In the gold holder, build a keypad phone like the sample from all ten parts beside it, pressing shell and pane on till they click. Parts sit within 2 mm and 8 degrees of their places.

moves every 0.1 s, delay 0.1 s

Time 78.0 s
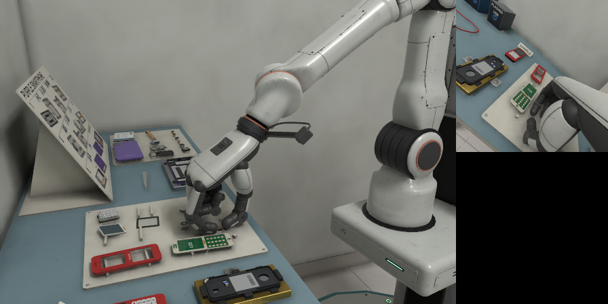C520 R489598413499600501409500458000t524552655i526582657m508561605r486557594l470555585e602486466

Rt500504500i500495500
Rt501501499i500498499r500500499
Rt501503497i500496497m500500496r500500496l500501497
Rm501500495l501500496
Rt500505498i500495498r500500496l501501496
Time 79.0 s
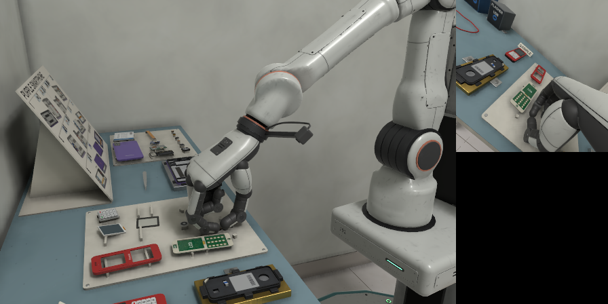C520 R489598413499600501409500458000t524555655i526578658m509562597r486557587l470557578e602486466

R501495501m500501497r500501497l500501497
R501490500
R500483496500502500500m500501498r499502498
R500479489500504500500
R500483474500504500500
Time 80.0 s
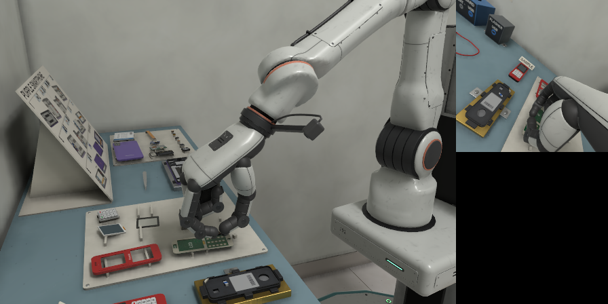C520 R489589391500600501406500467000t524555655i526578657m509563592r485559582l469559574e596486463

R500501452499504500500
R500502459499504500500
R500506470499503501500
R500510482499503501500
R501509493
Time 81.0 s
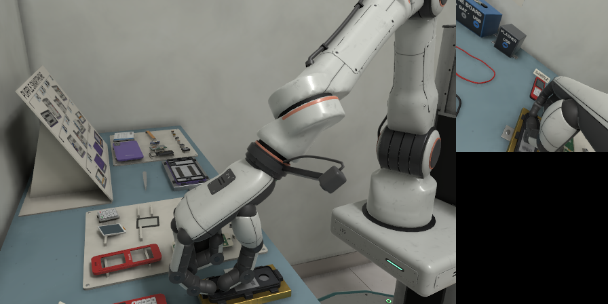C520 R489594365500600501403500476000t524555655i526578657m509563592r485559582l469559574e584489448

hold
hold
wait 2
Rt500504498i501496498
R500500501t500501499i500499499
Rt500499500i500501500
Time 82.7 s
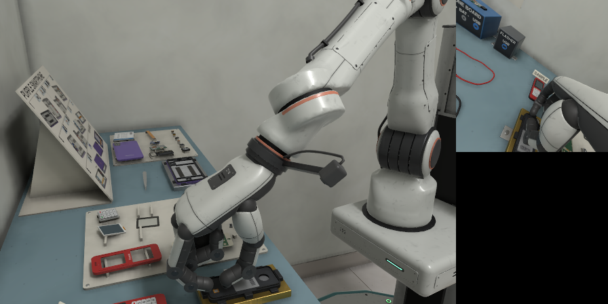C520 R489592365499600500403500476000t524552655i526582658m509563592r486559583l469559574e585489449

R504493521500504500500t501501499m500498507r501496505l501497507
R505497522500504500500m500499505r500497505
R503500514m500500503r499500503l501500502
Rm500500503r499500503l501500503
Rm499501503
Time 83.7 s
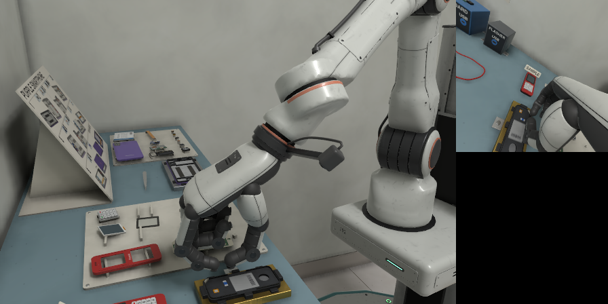C520 R491590372500600500402500483000t525553654i526581657m509561605r486556593l470556584e589488454

R503510493500501500500
R501508497
R501505500
hold
hold
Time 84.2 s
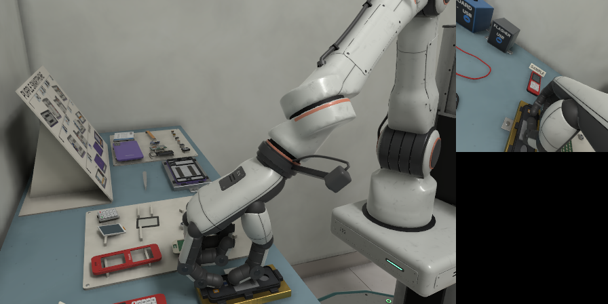C520 R492595369500600501401500484000t525553654i526581657m509562605r486557594l470556584e587488450

R500499501m499500500
Rt500504500i501495500
hold
Rt500504500i501495500
Rt500504501i501496500
Rt500499500i501499499
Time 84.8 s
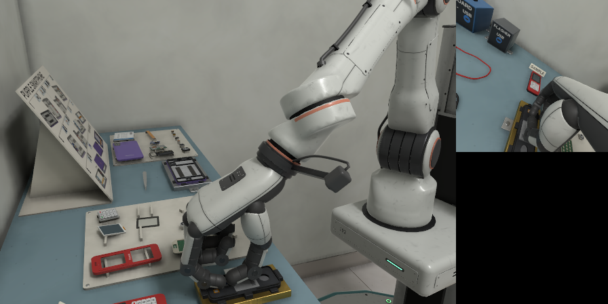C520 R492595369500600501401500483000t525557655i527576657m508561605r486557594l470556584e587488450

Rt500502499i501496498m500500498r499501497l500500498
Rm500500496r500500496l500500496
Rt500504498i500495498m501500495r500500496l501500496
Rt500502499i500498499m501500495r500500496l501501496
Rt500501499m501500498l501501498
Rt500499500i500502500m500500502r500500501l500500501
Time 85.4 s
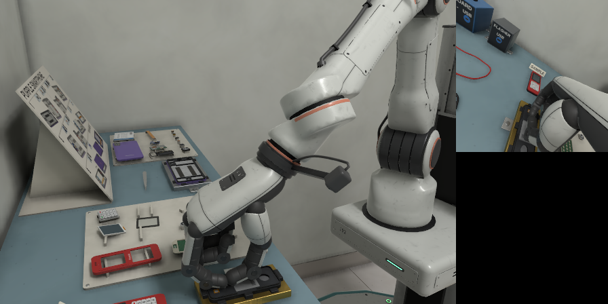C520 R492595369500600501401500483000t524557654i528574656m509562600r486557589l470556580e587488450

Rt500496500i499505500m500500506r500500503l501498504
Rt500496500i499506500m500500506r500501505
Rr500500503l500500503
Ri499502500r500500503l500500502
R500497501
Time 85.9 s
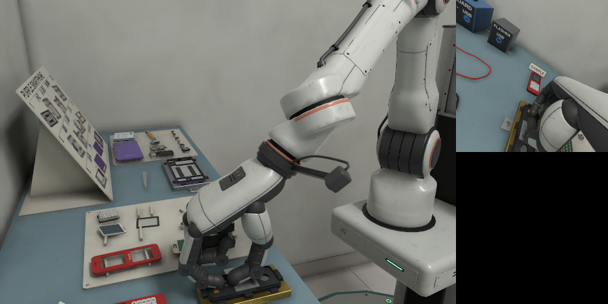C520 R492595369500600501401500483000t524553654i527580656m509562605r486557593l470555583e587488450

R500493501l500500501
R499490504
R498490509
R496493513
R495498515
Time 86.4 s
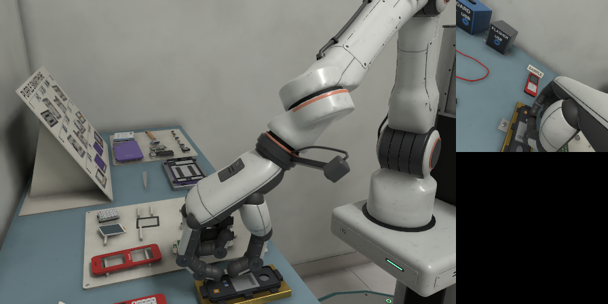C520 R492591370499600500401500484000t524553654i526581656m509562605r486557594l470555585e588488452

R496500513
hold
hold
hold
R500495501
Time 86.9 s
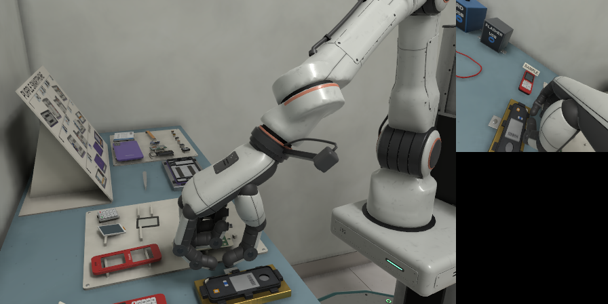C520 R490591375500600500401500483000t524553654i526581656m509562605r486557594l470555585e589487454

R500491504500501500500
R496489514500506500500
R492491526500512500500t500497500i499503500
R488496538500514500500t500495500i499504500
R486501546500514500500i499504500
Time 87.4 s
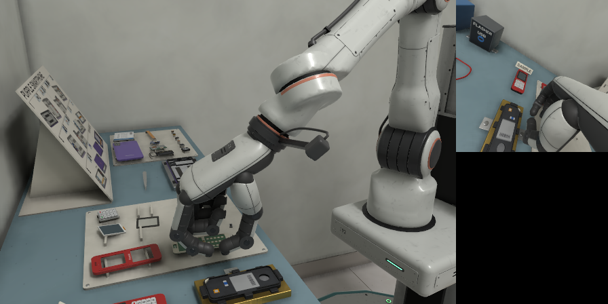C520 R488587380500600500400500493000t524552654i526581656m509562605r486557594l470555585e590487456

R484503551500514500500
R484503549501514500500
R485504547501515500500
R486505544501515500500
R489505535501514501500
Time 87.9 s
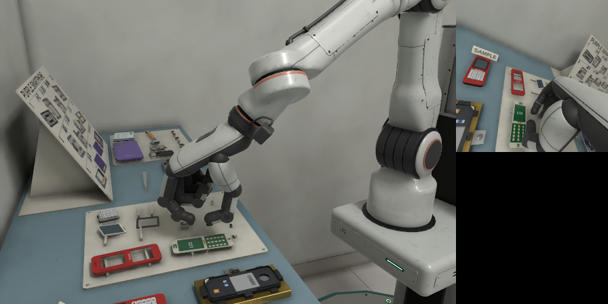C520 R480589406500600499402500519004t524548654i525585657m509562606r486557594l470555585e592487460

R493505524502513501500
R497503513502508500500
R499502504501503500500
hold
hold
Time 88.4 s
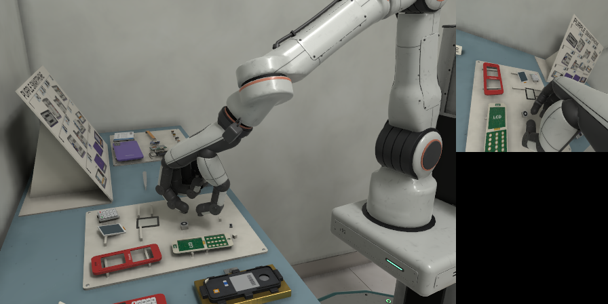C520 R476591417500600500407500536004t524548654i525585657m509562606r486557594l470555585e590487460

R494502499
R489505498
R489508499
R493509499
R497508500
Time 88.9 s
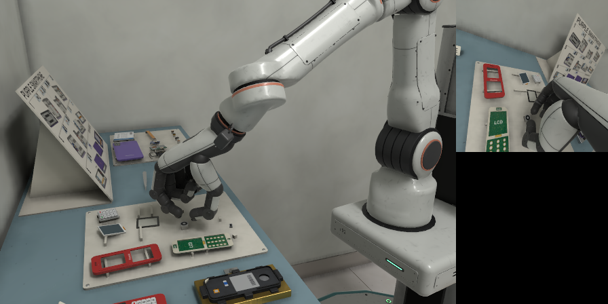C520 R473594416500600501407500536004t524548654i525585657m509562606r486557594l470555585e587487457

R499505501
R501502501
hold
hold
Rt500504500i500497500
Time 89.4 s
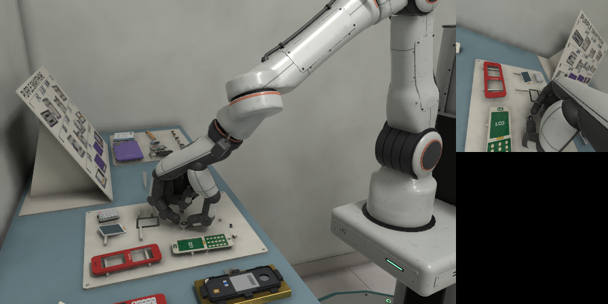C520 R472596416500600501407500536004t524548654i525585657m509562606r486557594l470555585e585488456

Rt500507500i500495500
hold
Ri500495500
Rt500499500i500498499r500500499
Rt501501498i501496497m500500497r500501496l501501497
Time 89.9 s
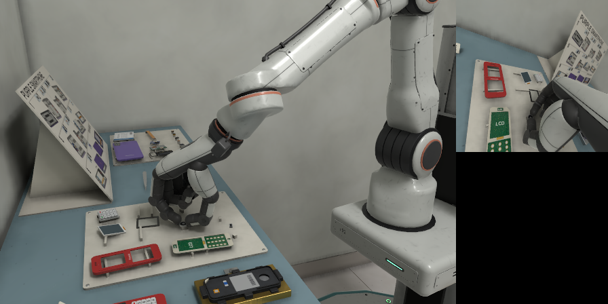C520 R472596416500600500407500536000t524552655i525582657m509561605r486557594l470555585e585488457

Rt501502498m500499495r500500496l501501496
Rt501504498i501496498r500500496
Rm500500495r500500496l501501496
Ri500497499m500500495r500500496
Rr500500496l500501497
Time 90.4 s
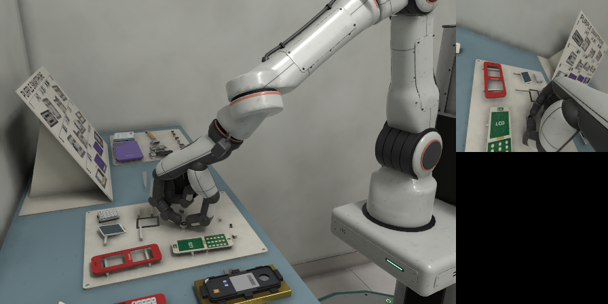C520 R472596416500600500407500536000t524551655i526581656m509561599r486557588l470557579e585488457

R500498501m500500496r499501496l500500497
R500495501
R501490499m500501497r499501497l500501497
R505485495
R511482489m500502498r500502498
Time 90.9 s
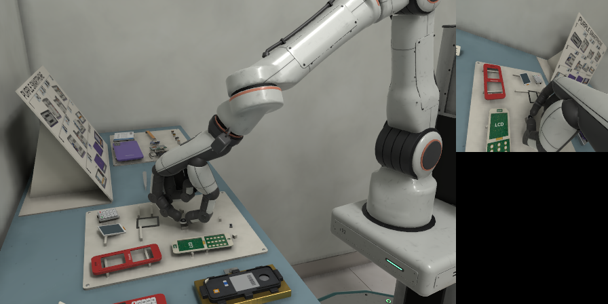C520 R472594416500600500407500536000t524551654i526581657m509561594r486558584l470557576e586488457

R519487479
R526494470
R529499465
R529500465
R529500466
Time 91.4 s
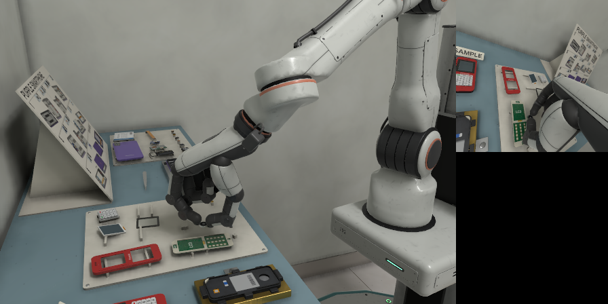C520 R483589403499600501407499537000t524551654i526581657m509563592r486560582l469558574e590487457

R529500466
R529500466
R530501465
R529502467
R526503469
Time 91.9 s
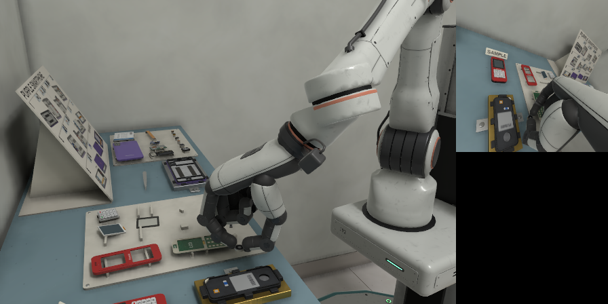C520 R498589384499600501407499537000t524551654i526581657m509563592r486560582l469558574e591487453

R519507477
R513511486
R506510494
R501506499
R500502501
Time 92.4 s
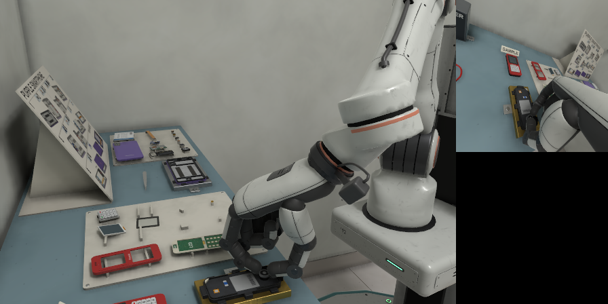C520 R507594373499600501407499536000t524551654i526581657m509563592r486560582l469558574e589489447

hold
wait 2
R500500501
Rt500503499
Rt500501500i500499500
Rt500499500i500501500
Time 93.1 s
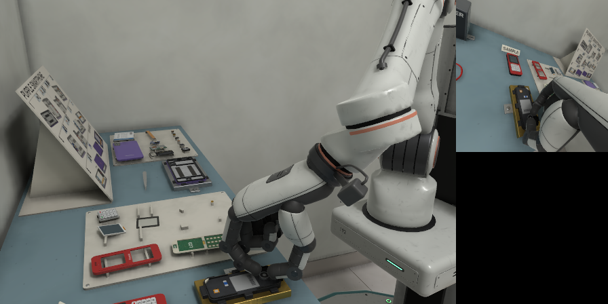C520 R507594373500600500407500536000t524551655i526581657m509563592r486560582l469558574e589489447

Rt500498500i500502500
hold
Ri500502500m500499506r500498504l500499502
Rm500499508r500498506l500499505
R500495502m500499510r500499505l500498505
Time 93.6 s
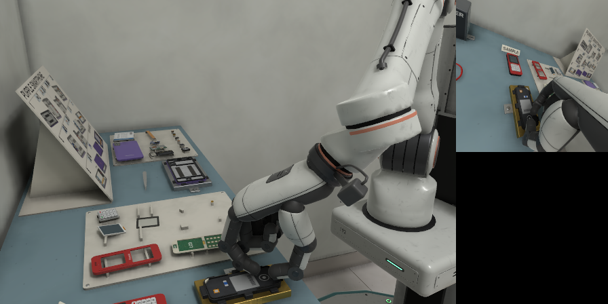C520 R507594373500600500407500536002t524550655i526584657m509562595r486558584l469558575e589489447

R499491502500501500500m500500503r500500503l500499503
R496488506500508500500m499500503r500500503l500500502
R492488511500515500500t500498500i499502500m499500503l501500502
R488492514500518500500t500492500i499508500r500500503l501500502
R486496516500518500500t499487500i498513499m500500503r500500503l501500502
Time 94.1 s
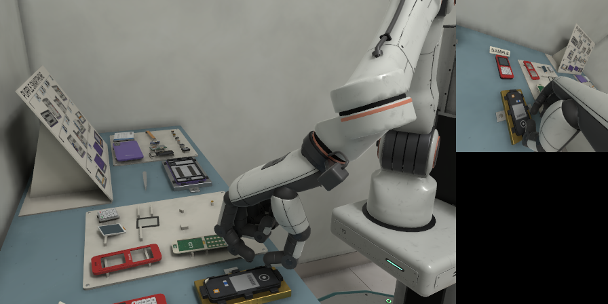C520 R506590376500600500411500546003t524549655i526585657m509562602r486558589l469557580e589489447

R486499516501518500500t499487501i498512499r500500503l500500502
R486500516501518500500i499507500r500500503l500500502
R485500516501518500500t500497500
R485500517500518500500l501499501
R486500516500518500500l501499501
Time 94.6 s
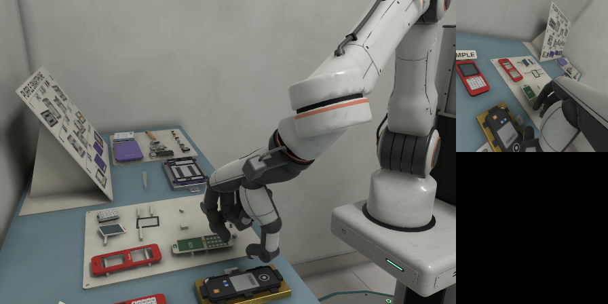C520 R497589385500600500435500576024t523534655i524599657m509562605r486558594l469556584e582491441

R486501516501518500500
R486502516501518500500
R486503516500518500500
R486504516500518500500
R488505515501517500500
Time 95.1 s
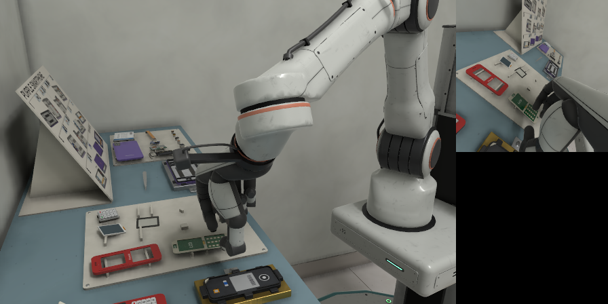C520 R489590393500600500465500593024t523534655i524599657m509562605r486558594l470555584e574495437

R493503510501510500500
R498500504500503500500
hold
hold
R496501503
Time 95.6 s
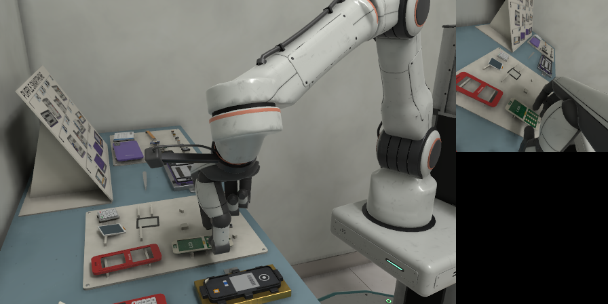C520 R486592396500600500477500597024t524534655i524599657m509562605r486558594l470555584e569498435

R491502505
R489503506
R490504506
R492506505
R495508504
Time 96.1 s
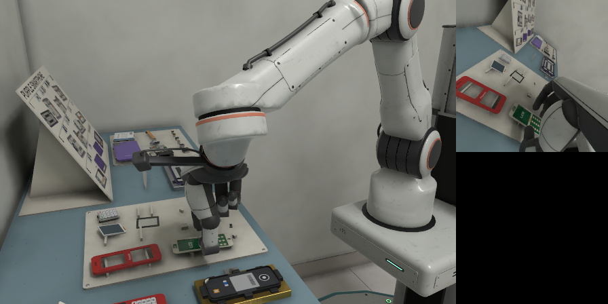C520 R481594398501600501477500597024t524534655i524599657m509562605r486558594l470555584e567499434

R498507502
R500504501
R501501501
R501500501
hold
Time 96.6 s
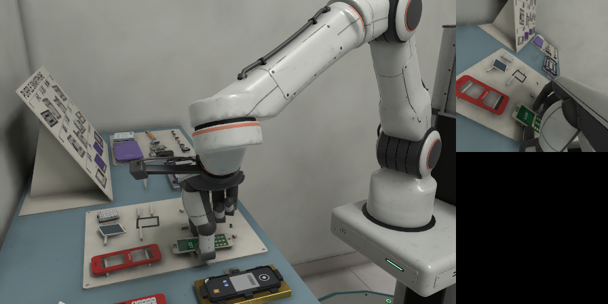C520 R480597399500600501477500597024t524534655i524599657m509562605r486558594l470555584e566500434

Rt500504500i500497500
Rt501506500i501495500
Ri501495500
Ri501495500
Rt500499499i500498499r500500499
Rt500501498i500496498m500500496r500500496l500501497
Rt500502498l501500496
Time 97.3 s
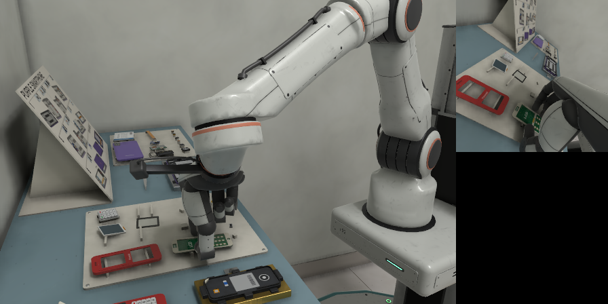C520 R480596399500600501477500597019t524538655i524595657m509562605r486558594l470555584e566500434

Rt500505499i500496499m500500495r500500496l501501496
Rm500500495r500500496l501501496
Rr500500496
Rm500500496r500500496l500501497
Rm500500496r499501496l500501497
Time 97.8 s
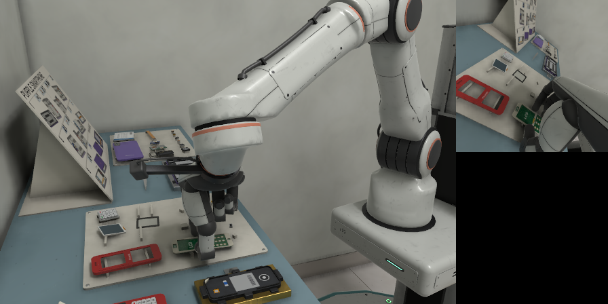C520 R480597399500600501477500597019t524537655i524595657m509562598r486557588l470557579e566500434

R501495501
R501490500m500501496r499501497l500501497
R504483495500499500500
R508481488500498500500r500502498
R514486478500497500500
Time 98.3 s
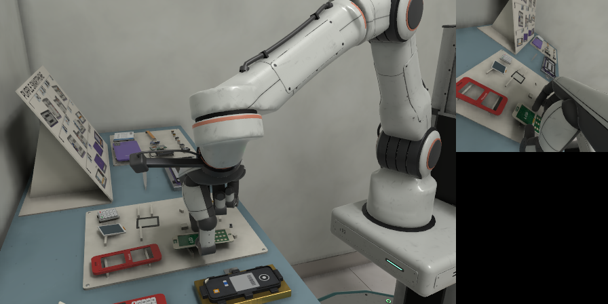C520 R481593398500600500476500597020t524538655i524595657m509563592r486558583l469558574e567499434

R518495470500497500500
R521499465500497500500
R521499465500498500500
R521500466500498500500
R520503467499497500500
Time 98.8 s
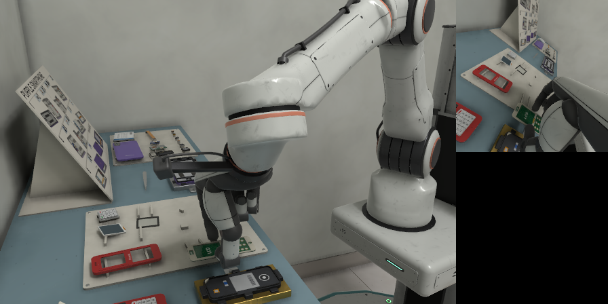C520 R490589382500600501471499596020t524538655i524595657m509563592r486560582l469559574e569501428

R516507475499497500500
R510510485499497499500
R505509494
R502505499
R500501502
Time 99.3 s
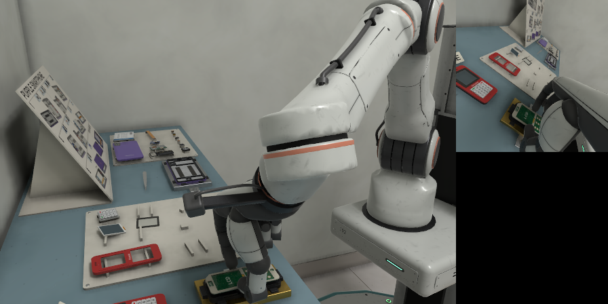C520 R497593370500600501467499594020t524538655i524595657m509563592r486560582l469559574e570504422

R500500502
hold
hold
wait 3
R500498502
hold
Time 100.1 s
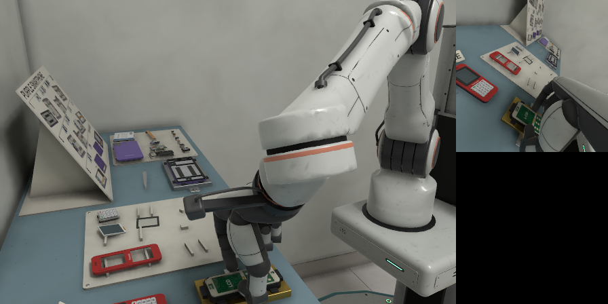C520 R497594369500600501467499594020t524538655i524595657m509563592r486560582l469559574e570504422

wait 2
R500500502
R500501502
R501501501
R501501501t500503499i501496499
Rt500501500i500499500
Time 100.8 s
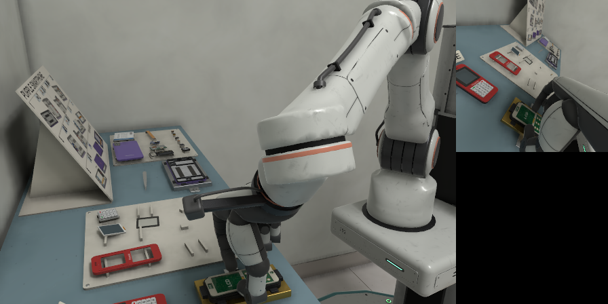C520 R497594370500600501467499594020t524538655i524595657m509563592r486560582l469559574e570504422

Rt500499500i500501500
Rt500499500i500502500
Rt500498500
Rt500499500
hold
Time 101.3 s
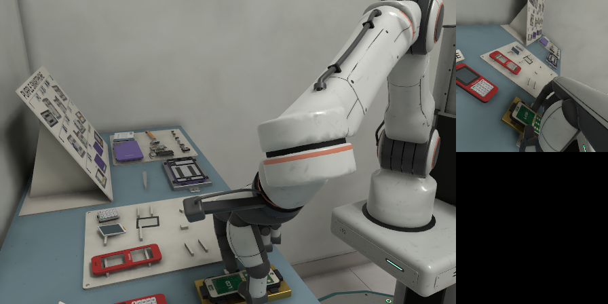C520 R497595370500600501467499594022t524536655i524596657m509563592r486560582l469559574e570504422

R500495501i499501501
R499490503i499502501
R492486509500498502500i500501500m500499505r500499503l500498503
R483486516500496503500t500502500i500498499m500499514r500497512l501497511
R472490525500495504500m500500509r500498508l501498507
R464496530500495504500m500500508
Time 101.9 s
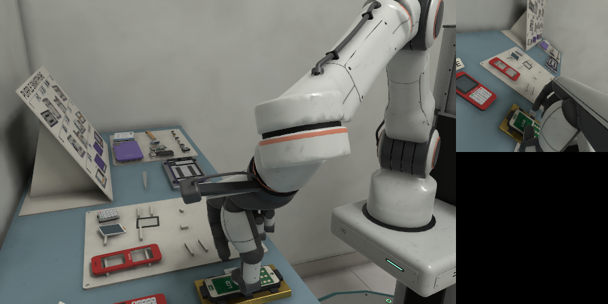C520 R495591372499600501465499594022t524536655i524597657m509562595r486559583l469557575e571502425

R461499533500495504500r500500503l500500503
R461499533499494504500l500500503
R461499534499494504500
R461499534500495505500
R460498534500495505500
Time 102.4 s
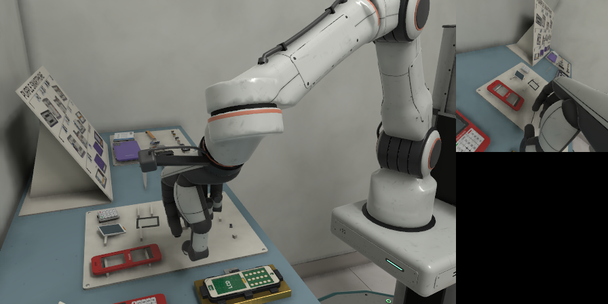C520 R475589388493600499456497590019t524538655i524595657m509561605r486557593l469556584e568499433

R461499533500495505500
R463501532499495505500
R466503530499495505500
R473504523500495505500
R482505516500496505500
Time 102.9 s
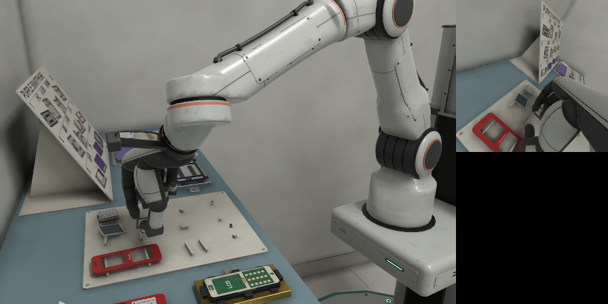C520 R451590406486599497446495584019t524538655i524595657m509561605r486557594l470556585e564498440

R491503508
R498500503500499502500
hold
hold
hold
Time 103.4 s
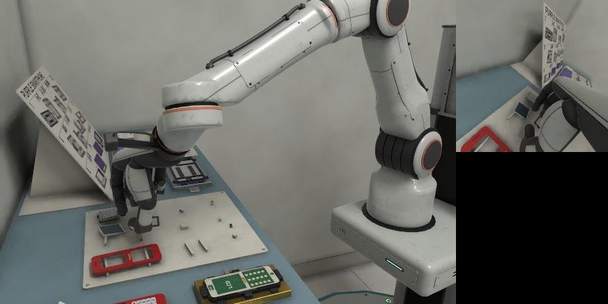C520 R446592410482598496443493582019t524538655i524595657m509561605r486557594l470556585e563498442

hold
hold
R500500500
hold
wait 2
R493500502
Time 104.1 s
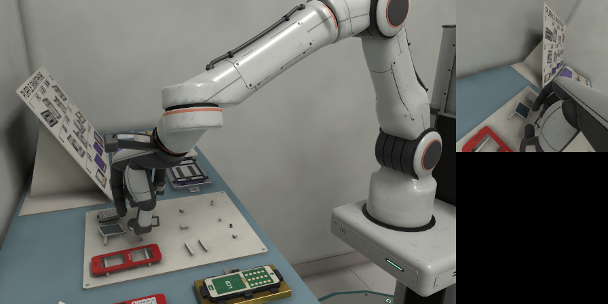C520 R446592410482598496443493582019t524538655i524595657m509561605r486557594l470556585e563498441

R486502503
R482504504
R483504503
R487506502
R492508501
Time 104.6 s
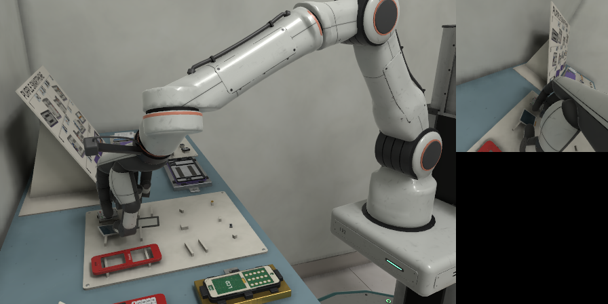C520 R439593411482598496443493582019t524538655i524595657m509561605r486557594l470556585e558501440

R496507501
R499504501
hold
hold
hold
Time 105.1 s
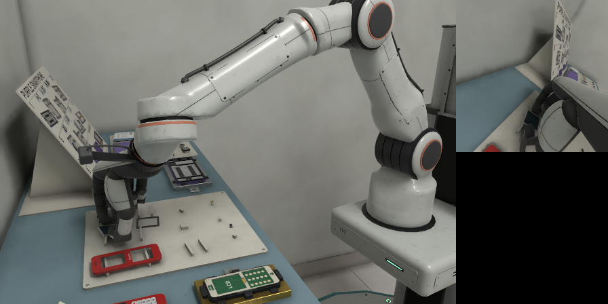C520 R436597411482598496443493582019t524538655i524595657m509561605r486557594l470556585e556503439

Rt500503500i500497500
Rt501505500i501495500
Ri501495500
Ri501495500
Rt500498499i500499499
Rt499500498i500497498m500500498r500500498l501500498
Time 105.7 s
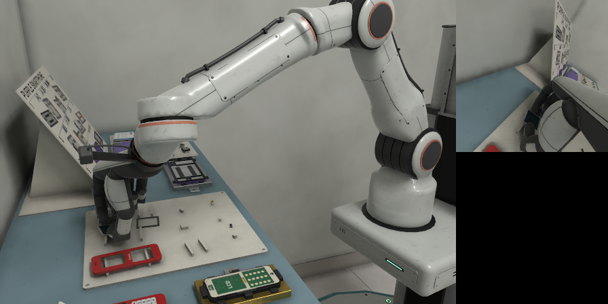C520 R436597411482598496443493582013t525541655i525591657m509561605r486557594l470556585e556503439

Rt500502498i500497498m500499495r500500496l501500496
Rt500504499i500496499r500500496
Rm500500495r500500496l501501496
Rm500500495r500500496l501501496
Rr500500496
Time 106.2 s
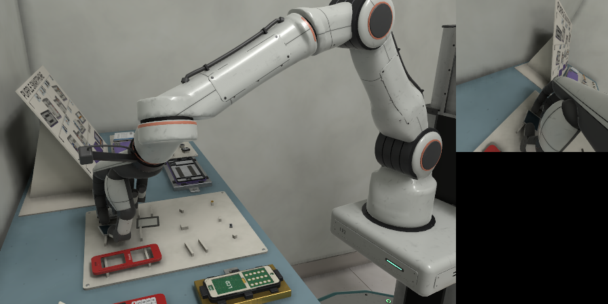C520 R436597411482598496443493582014t524540655i525590657m509561599r486557589l470556580e556503439

Rm500500496r500501496l500501497
R500495500
R501490500m500501497r499501497l500501497
R506483496500501499500
R513481491500503497500m500502498r499502498l500501498
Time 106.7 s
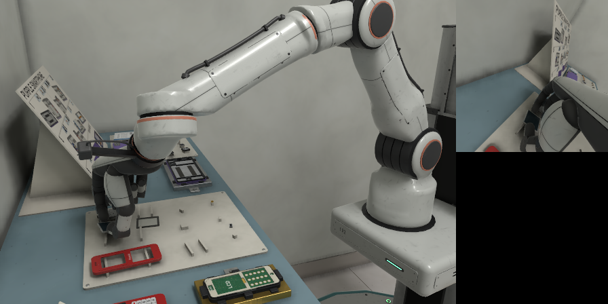C520 R437594411482598496443493582014t524540655i525590657m509561593r486558583l470558575e556502439

R523485483500505497500
R532494476501505497500
R538498470501504497500
R540500469501504496500
R541500469501505496500
